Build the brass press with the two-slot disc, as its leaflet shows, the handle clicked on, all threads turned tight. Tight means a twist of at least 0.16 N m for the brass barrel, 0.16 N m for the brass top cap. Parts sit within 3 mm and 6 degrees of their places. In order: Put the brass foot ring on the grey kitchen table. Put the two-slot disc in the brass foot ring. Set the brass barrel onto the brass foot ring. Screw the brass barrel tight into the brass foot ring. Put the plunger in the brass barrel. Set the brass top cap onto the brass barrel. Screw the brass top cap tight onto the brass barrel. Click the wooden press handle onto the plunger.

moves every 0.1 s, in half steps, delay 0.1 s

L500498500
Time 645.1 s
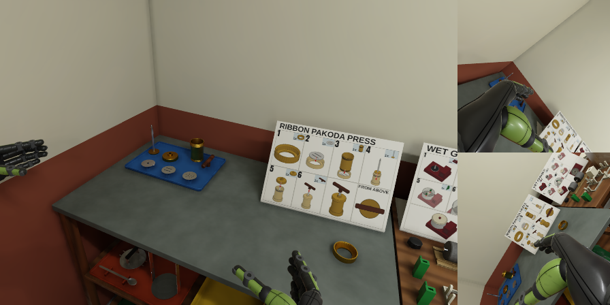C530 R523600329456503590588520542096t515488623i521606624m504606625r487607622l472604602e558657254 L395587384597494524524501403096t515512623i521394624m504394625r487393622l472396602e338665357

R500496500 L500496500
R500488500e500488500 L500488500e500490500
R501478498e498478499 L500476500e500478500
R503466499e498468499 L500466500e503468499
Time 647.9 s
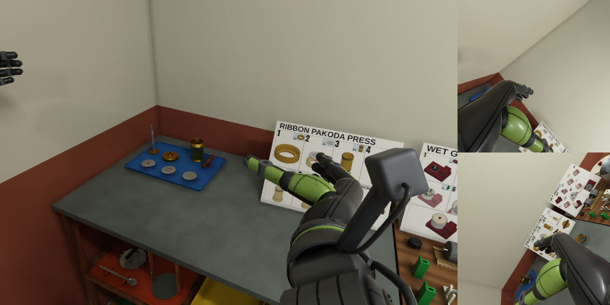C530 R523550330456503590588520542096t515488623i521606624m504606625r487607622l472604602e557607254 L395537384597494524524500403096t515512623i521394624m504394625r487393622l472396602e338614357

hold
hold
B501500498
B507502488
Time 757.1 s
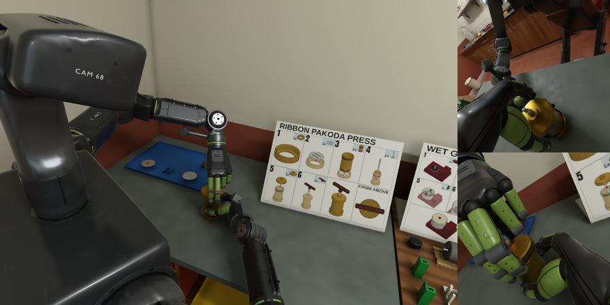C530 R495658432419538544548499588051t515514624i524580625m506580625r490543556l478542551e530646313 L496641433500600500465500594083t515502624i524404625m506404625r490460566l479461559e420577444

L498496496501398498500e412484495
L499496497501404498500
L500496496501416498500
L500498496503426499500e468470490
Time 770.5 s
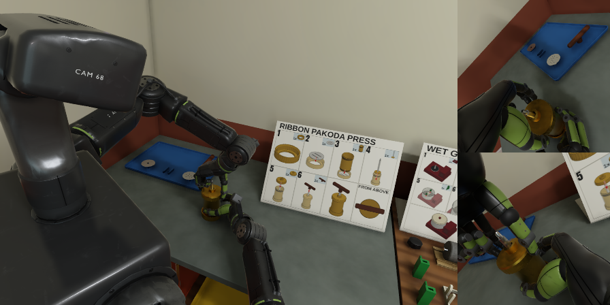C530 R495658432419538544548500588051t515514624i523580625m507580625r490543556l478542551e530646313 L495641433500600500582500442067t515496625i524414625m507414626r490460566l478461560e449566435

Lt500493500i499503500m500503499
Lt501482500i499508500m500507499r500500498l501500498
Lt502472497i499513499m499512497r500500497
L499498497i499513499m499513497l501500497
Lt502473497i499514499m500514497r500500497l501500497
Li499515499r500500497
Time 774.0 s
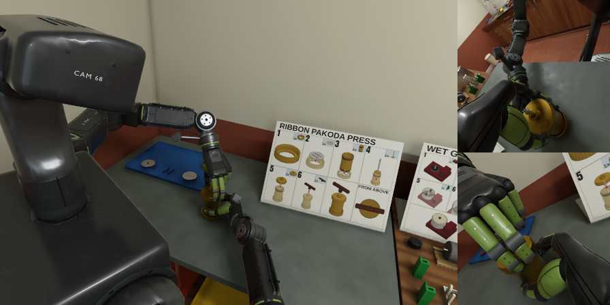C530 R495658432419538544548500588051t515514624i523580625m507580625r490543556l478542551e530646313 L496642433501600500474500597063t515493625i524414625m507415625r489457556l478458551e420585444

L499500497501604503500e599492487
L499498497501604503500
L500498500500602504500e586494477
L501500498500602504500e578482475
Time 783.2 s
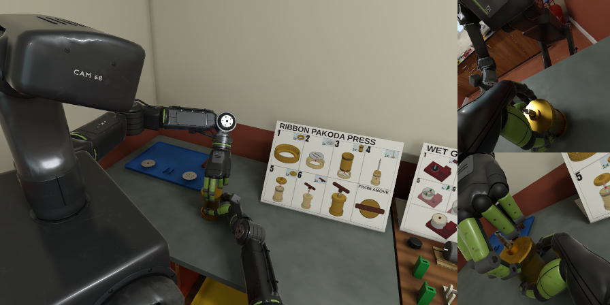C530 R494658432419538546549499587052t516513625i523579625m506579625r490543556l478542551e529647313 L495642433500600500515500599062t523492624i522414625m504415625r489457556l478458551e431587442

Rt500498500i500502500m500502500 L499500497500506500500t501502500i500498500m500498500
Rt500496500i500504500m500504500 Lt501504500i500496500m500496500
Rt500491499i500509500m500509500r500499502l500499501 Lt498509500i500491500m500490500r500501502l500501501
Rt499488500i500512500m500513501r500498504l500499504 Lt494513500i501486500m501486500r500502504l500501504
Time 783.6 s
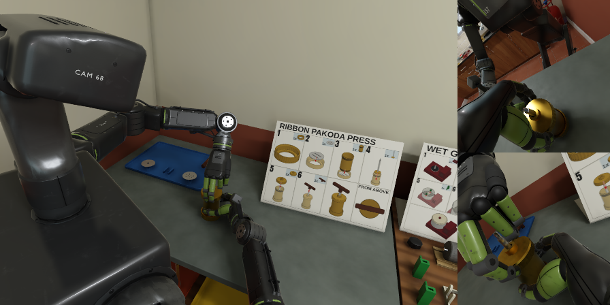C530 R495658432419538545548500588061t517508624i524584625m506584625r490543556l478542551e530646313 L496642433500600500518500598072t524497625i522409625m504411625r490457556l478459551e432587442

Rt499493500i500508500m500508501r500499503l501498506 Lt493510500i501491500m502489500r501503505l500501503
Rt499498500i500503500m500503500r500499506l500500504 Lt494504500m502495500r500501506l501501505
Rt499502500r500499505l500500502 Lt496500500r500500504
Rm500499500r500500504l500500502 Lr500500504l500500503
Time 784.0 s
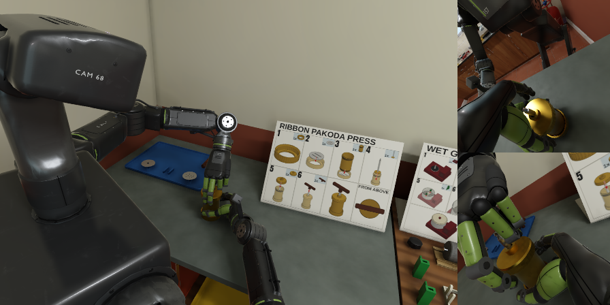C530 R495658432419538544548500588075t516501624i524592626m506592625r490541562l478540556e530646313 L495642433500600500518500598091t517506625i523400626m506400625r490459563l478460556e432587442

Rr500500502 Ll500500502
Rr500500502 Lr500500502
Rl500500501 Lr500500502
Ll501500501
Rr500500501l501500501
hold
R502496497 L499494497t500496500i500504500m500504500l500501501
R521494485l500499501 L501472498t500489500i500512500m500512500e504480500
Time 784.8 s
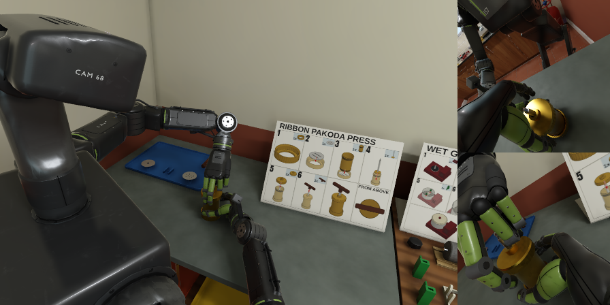C530 R495658432419538544548500588075t515502624i524592626m506591625r490541566l479540559e530646313 L495642433500600500518500598091t515506625i523400626m506400625r490460566l479460559e432587442

R546490470 L501444498t500489500
R567486454 L500426496502498501500t499490500i500510500m500511500
R575484442 L498422499502492501500t499497500i500504500m500505500
R560480429498500496500 L493438508500476500500t500497500i500503500m500503500
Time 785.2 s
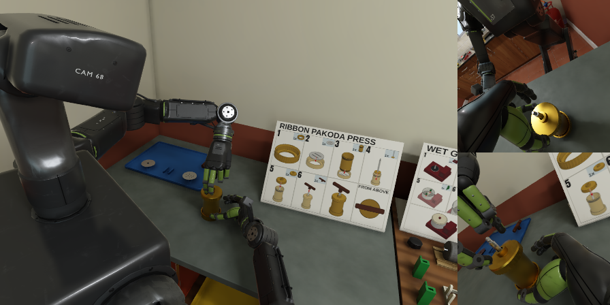C530 R506656425419538545548500588075t515502624i524592626m506591625r490540566l479539559e538644304 L496630433500600500517500599065t515494625i523413626m506413625r490460566l478461560e431580443

R535476419495498492500 L486462515500458500500t500499500i501500500
R492474420495498490500 L480478521500440500500t501491500i500504500m500505499r500500498l501500499e442492507
R449474429494498487500 L479480527500430500500t500499500i500501500m500502500r500500499l501500500e430490504
R419474449493498489500 L477482530500426500500t500490499i499506499m500506499r500500498l500499498e423494500
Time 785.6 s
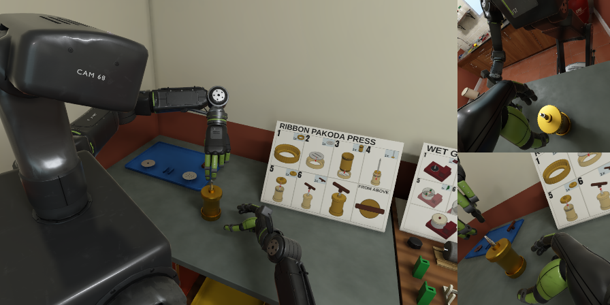C530 R510652408421544543547500588075t515502624i524592626m506591625r490540566l478539559e543643289 L493622437500600500480500598057t515489625i524416626m506417625r490460566l479461559e418578444

R405478468495498490500 L477484530501426498500t500502500i500499500m500498501r500500501l500500501e419494495
R400480484495498490500 L478486529500426500500m500498500l500500501
R401482494495500492500 L479486527500426500500t500505500
R405484503495500492500 L479486527500426500500
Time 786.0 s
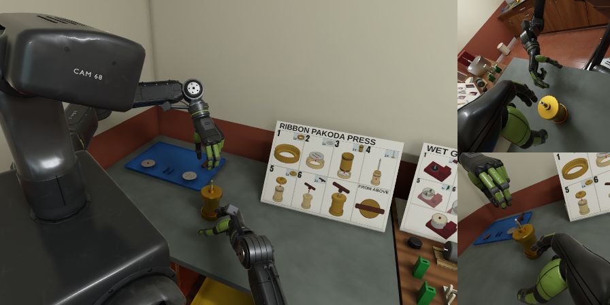C530 R490647402425553540547500588075t515502624i524592626m506591625r490540566l478539559e533650292 L488619444500600500430500572057t515489625i523416626m506417625r490460566l479461560e401577442

R410486506497500493500 L480486525500428500500m500499500
R426488507499498495500 L484488523502438501500
R445490506498498496500 L488490516503452499500
R470496503 L494494506501474498500
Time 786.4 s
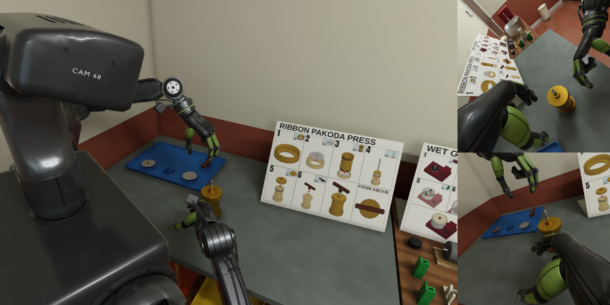C530 R472645403427557538546499589075t515502624i524591626m506591625r490540566l478539559e523654301 L483617450500600500404500529060t515490624i524416626m506416625r490460566l479461560e390577439

R491498499 L498496499500492500500
hold
hold
R499498497
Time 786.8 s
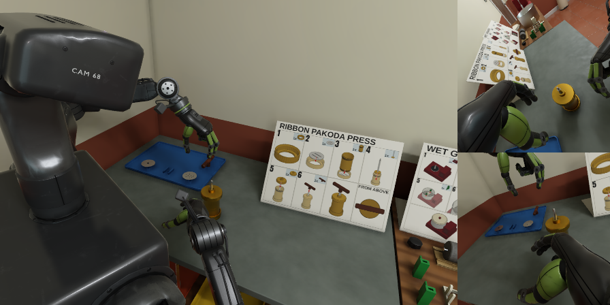C530 R469645404427557538546500589075t515502624i524591626m506591625r490540566l478539559e522654302 L483616451500600500402500522060t515490624i524416626m506416625r490460566l479461560e389577439

B500500493
B500500479
B500500463
B500500450
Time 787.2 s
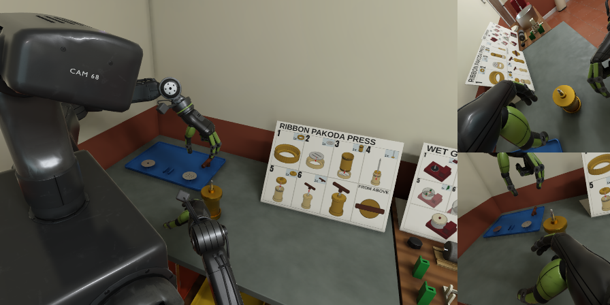C530 R473645403429557541550500587075t515502624i524591626m506591625r490540566l478539559e521654298 L488616449500600500404500526060t515490624i524416626m506416625r490460566l479461560e396577442

B500500441
B500500434
B500500431
B500500432
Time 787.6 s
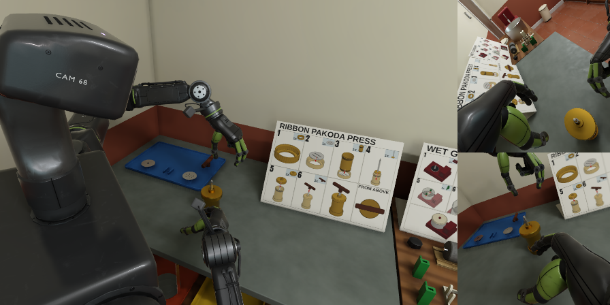C530 R489645396438557553565500576075t515502624i524591626m506591625r490540566l478539559e516654283 L513616439500600500410500544060t515490624i524416626m506416625r490460566l479461560e422577449

B500500437
B500500447
B500500460
B500500475
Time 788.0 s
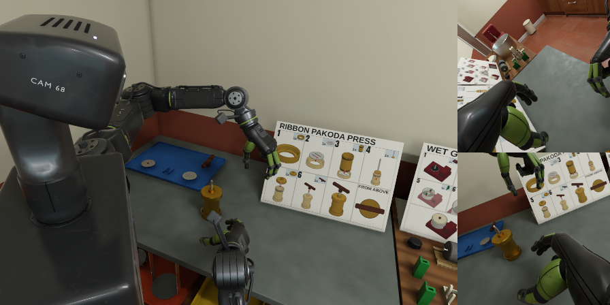C530 R502645387448557564578500563075t515502624i524591626m506591625r490540566l478539559e509654272 L533616425500600500420500559060t515490624i524416626m506416625r490460566l479461560e444577451

B500500489
hold
hold
hold
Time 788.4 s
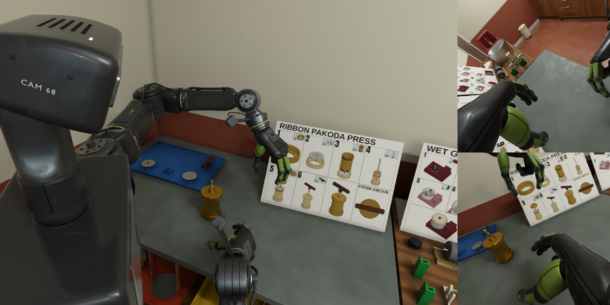C530 R504645386450557565580500561075t515502624i524591626m506591625r490540566l478539559e508654271 L536616422500600500421500562060t515490624i524416626m506416625r490460566l479461560e446577451

hold
R499498497 L496502521500478500500t500494500i500505500m500506500
L493508547500454500500t500488500i500511500m500512500
L486512566501436498500t500488500i500512500m500512500
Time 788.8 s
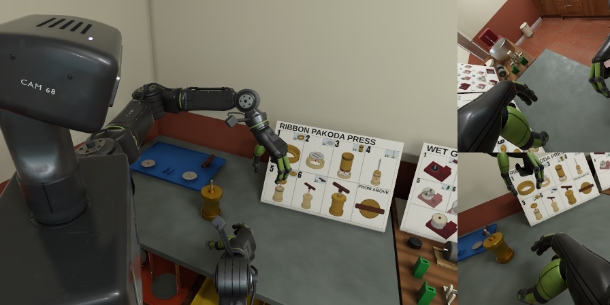C530 R504645386450557565580500561075t515502624i524591626m506591625r490540566l478539559e508654271 L536617426500600500415500552055t515488624i524418626m506418625r490460566l479461560e442578452

L482514576503424499500t500497500i500501500m500501500
L478516578502418501500t500489498i500505499m500505499r500500498l500500498
L477516577500418500500t500498499i500503499m500502499r500500499l500500499
L472518577503416499500t501489498i499509499m500508499r500500498l500500498
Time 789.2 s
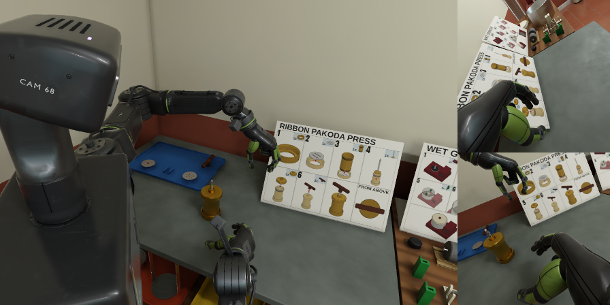C530 R504645386450557565580500561075t515502624i524591626m506591625r490540566l478539559e508654271 L532621443500600500400500497035t515477624i524426625m506427625r490460565l479461559e432581452

L469518575503416499500t500503501i500499501m500499501r500500501l500500501
L467518574502416501500t500494500i500502500m500502500r500500499l501500500
L464518574502416501500t499505501i501498500m500498500r500500501l500500501
L461518572502416501500m500499500r500500501
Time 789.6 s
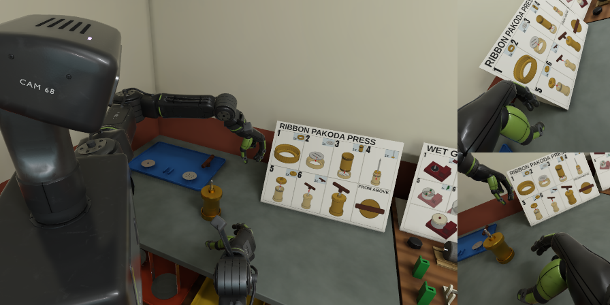C530 R504645386450557565580500561075t515502624i524591626m506591625r490540566l478539559e508654271 L525626461500600500422500438028t515473624i523430625m506430625r490460565l479461559e430582451

L457518570502416501500l500500501
L457518567502416501500e519494500
L455520566502416501500e528492500
L452520567502416501500e529494502
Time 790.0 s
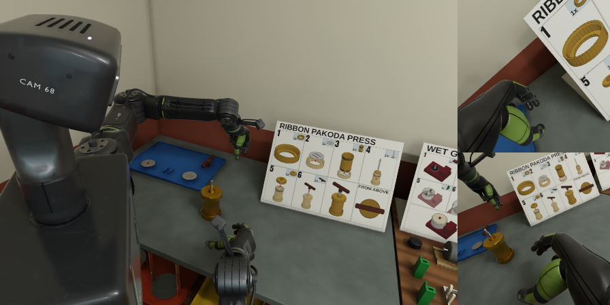C530 R504644386450557565580500561075t515502624i524591626m506591625r490540566l478539559e508654271 L516630477501600499474500403033t515477624i524429625m506429625r490460566l479461560e433581452

L449522565502416501500
L447522561501416503500
L445524560501418503500
L441526558502418501500
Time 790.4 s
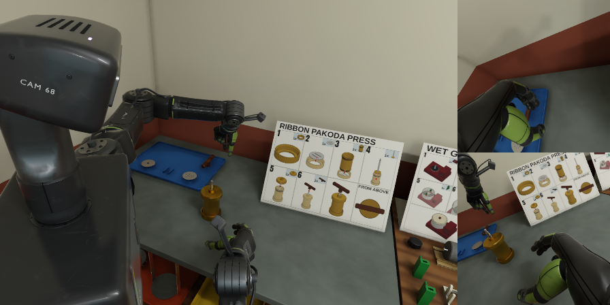C530 R504645386450557565580500561075t515502624i524591626m506591625r490540566l478539559e508654271 L505636492500600500537500407033t515477624i524429625m506429625r490460566l479461560e440582452

L438530556502418501500
L438534552502422501500
L441538544502430501500e543512498
L456540530502450501500e538512495
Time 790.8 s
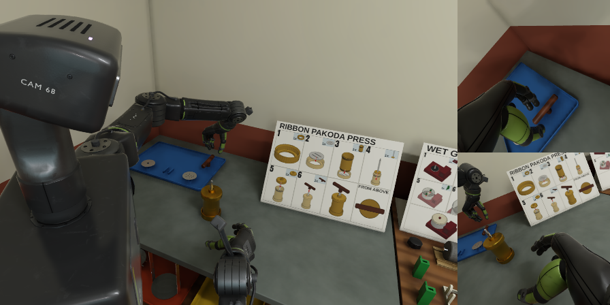C530 R504645386450557565580500561075t515502624i524591626m506591625r490540566l478539559e508654271 L492644504500600500584500445033t515477624i524429625m506429625r490460566l479461560e449584451

L476538513500474500500
L489524503500490500500
hold
hold
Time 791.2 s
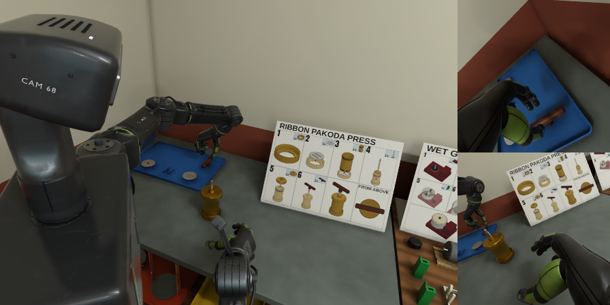C530 R504645386450557565580500561075t515502624i524591626m506591625r490540566l478539559e508654271 L487651507500600500593500462033t515477624i524429625m506429625r490460566l479461560e452586451

hold
L498496499
L498498499i500499500
L500506496t501494499i499502500m500503499r500500499l500500499
L501516494t500498500i500502500m500503500r499500500l501500500
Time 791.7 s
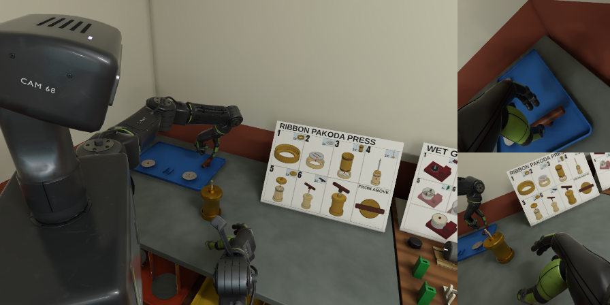C530 R504645386450557565580500561075t515502624i524591626m506591625r490540566l478539559e508654271 L487651508500600500592500462034t515477624i524429625m506429625r490460566l479461560e452586451

L501524494t501492499i499503500m500503500r500500499l500500499
L499530495t500502501i500499501m500499501r500500501l500500501
L498526496t500493499i500503500m500503499r500500499l500500499
L498516496t500503501i501500500m500500501r500500501l500500501
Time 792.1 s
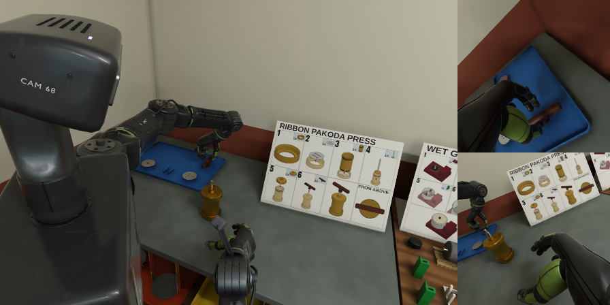C530 R504645386450557565580500561075t515502624i524591626m506591625r490540566l478539559e508654271 L488658507500600500592500462027t515473624i523430626m506431625r490460566l478461559e454589451

L499506497i500501500
Li500499500m500499501
hold
hold
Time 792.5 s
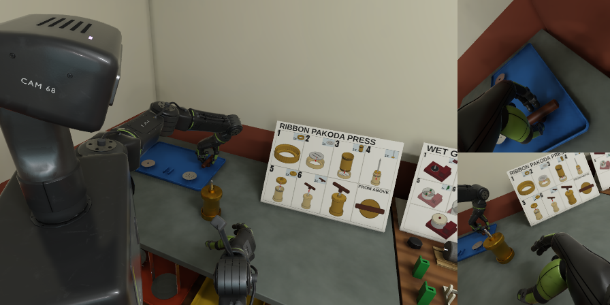C530 R504645386450557565580500561075t515502624i524591626m506591625r490540566l478539559e508654271 L488660507500600500592500462028t515475625i524431625m506431626r490460567l478461560e454589450

Lt500494500i500505500m500506500
hold
Lt500494500i500505500m500506500
Lt500495500i500505500m500506500
Lt500495500i500505500m500506500
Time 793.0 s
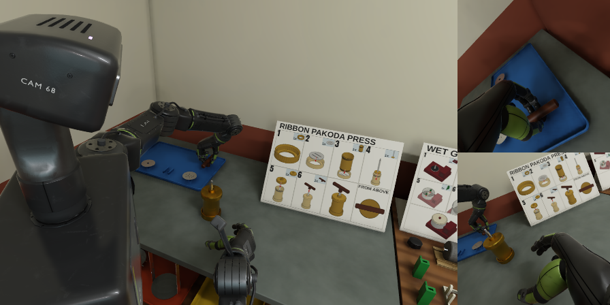C530 R504645386450557565580500561075t515502624i524591626m506591625r490540566l478539559e508654271 L488659507500600500592500462016t516469625i524437625m506438626r490460567l478461560e454589450

Lt499500500i500505500m500501499
Lt500495498i500502499m500503498r500500499l501500499
Lt500489496i499503498m500505497r500500497l501500498
Lt502483495i499504498m499508497l501500497
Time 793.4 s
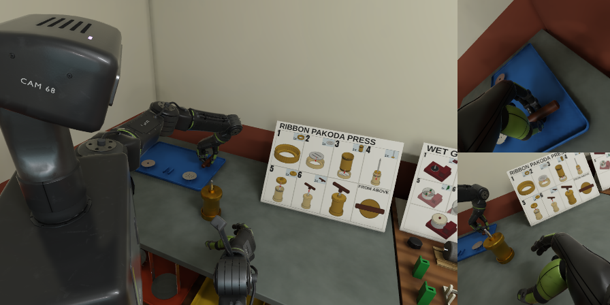C530 R504645386450557565580500561075t515502624i524591626m506591625r490540566l478539559e508654271 L488659507500600500592500462014t515468625i524439625m507439626r490460566l479461559e454589450

Li499506498r500500497
Lr500500497l501500497
Li499507498r500500497
Lr500500497l501499498
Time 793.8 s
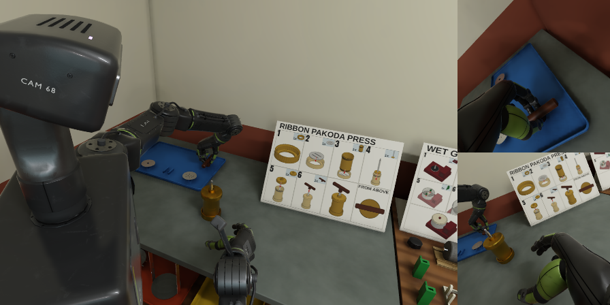C530 R504645386450557565580500561075t515502624i524591626m506591625r490540566l478539559e508654271 L488660507500600500592500462013t516467624i524439625m506439626r490460562l479461556e454589450

Lr500500497l500500498
hold
L498484496r500499497l500500498
L498460496
L501446487500514500500
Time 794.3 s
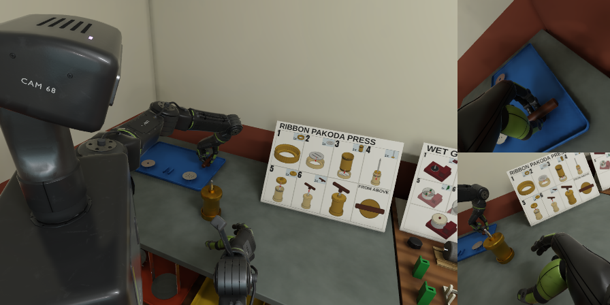C530 R504645386450557565580500561075t515502624i524591626m506591625r490540566l478539559e508654271 L488657507500600500592500462013t516467624i524439625m506439626r490460558l479461553e453588451

L504442470500536500500r500499498l500499499
L502444454500556500500
L502448443500572500500
L504454435498580499500r499499499l500499499
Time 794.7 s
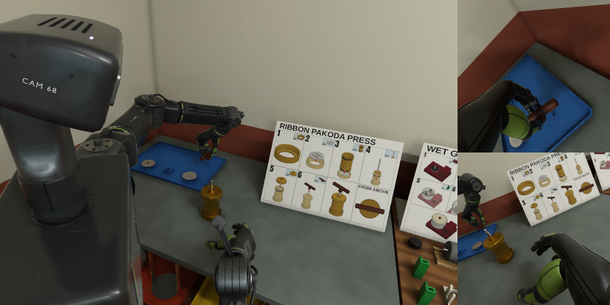C530 R504645386450557565579500561075t515502624i524591626m506591625r490540566l478539559e508654271 L488646500500600500575500434013t516467624i524439625m506439626r490459557l479460552e436584452

L507458434498582499500
L509460435498584499500
L507462434497582501500
L504464435497582501500e426512476
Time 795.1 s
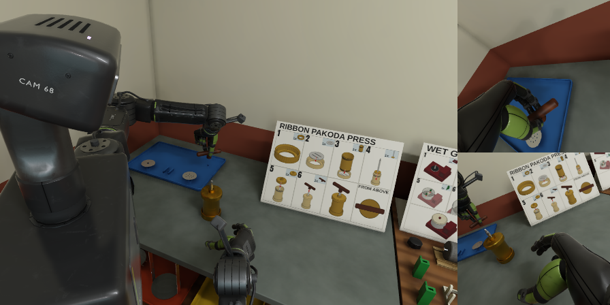C530 R504645386450557565580500561075t515502624i524591626m506591625r490540566l478539559e508654271 L490637486500600500522500402013t516467624i524439625m506440626r490458556l478459551e417584449

L506466436498582499500e431516472
L506468436498582499500e435520472
L507468434498584499500
L504470435498584499500
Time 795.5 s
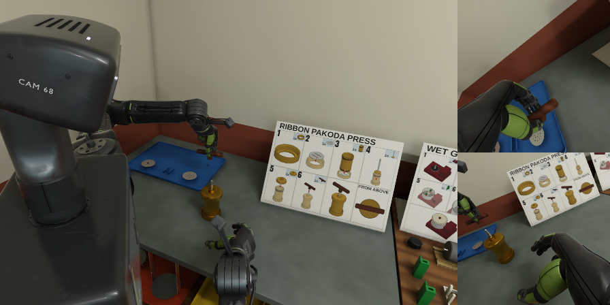C530 R504644386450557565580500561075t515502624i524591626m506591625r490540566l478539559e508654271 L491630472500600500460500408013t516467624i524439625m506440626r490458556l478459551e403588443

L506470436498582499500
L506472436497582501500e471514482
L506474436497582501500e486514489
L508474437498584499500e496508495
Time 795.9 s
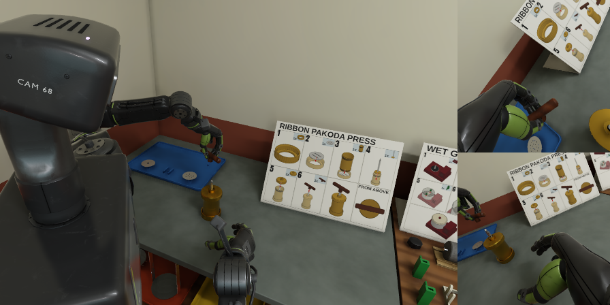C530 R504644386450557565580500561075t515502624i524591626m506591625r490540566l478539559e508654271 L492624458499600501414500450013t516467624i524439625m506440626r490458556l478459551e397591439

L508476437497584501500e507502504
L508478437497582501500e517500510
L508480437497582501500e526496516
L507484439497582501500e532492520
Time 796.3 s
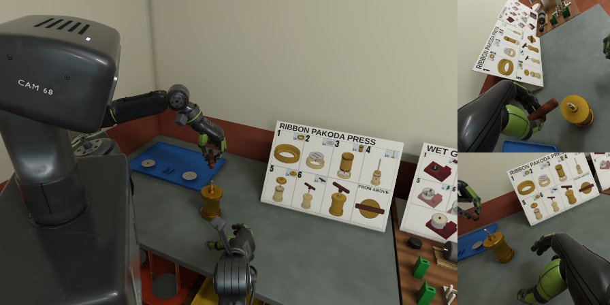C530 R504644386450557565580500561075t515502624i524591626m506591625r490540566l478539559e508654271 L494619445500600502401500511013t516467624i524439625m506440626r490458556l478459551e400591441

L506494440497578501500t500486496r500499500
L506506452496560502500
L504522470497538501500
L500526484497518501500
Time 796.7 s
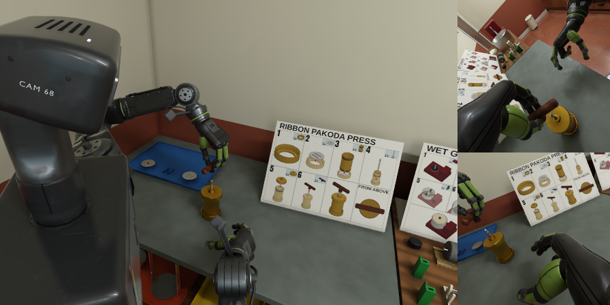C530 R504644386450557565580500561075t515502624i524591626m506591625r490540566l478539559e509654271 L495619434500600501419500558013t515467625i524439625m506440626r490457556l478459551e406589444

hold
L499500497
L499498497500500500500
hold
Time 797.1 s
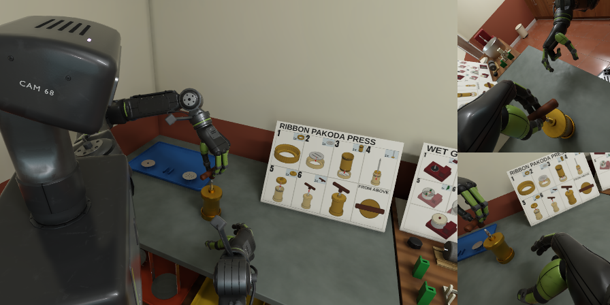C530 R504644386450557565580500561075t515502624i524591626m506591625r490540566l478539559e509654271 L495622433500600500422500562013t515467625i524439625m506439626r490457556l478459551e406589444

hold
L499500497499500497500
L498504499496500495500
L497508498494500494500
L497510498496500495500
